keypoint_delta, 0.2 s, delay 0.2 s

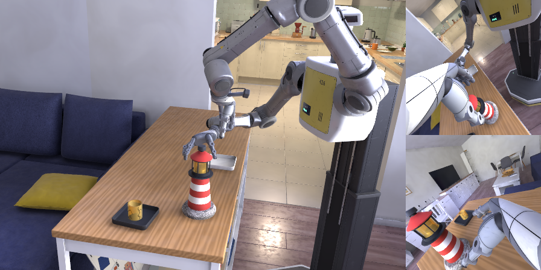R 19 662 1498, 0 47 -88, -100 0 0, 104, tips 9 -10 133, 25 110 136, 7 113 135, -11 113 131. L 101 450 1241, 0 100 0, -23 0 -97, 84, tips 10 -1 134, 24 -101 136, 6 -101 135, -11 -102 132. Base. Camera 829, 2 36 93, 100 -4 0

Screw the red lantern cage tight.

R499500502501499501501499501t500500500i501502499m500500500r500500500 L499501499500499496502500504t500501500i500500500m500500500r500500500 B500500500
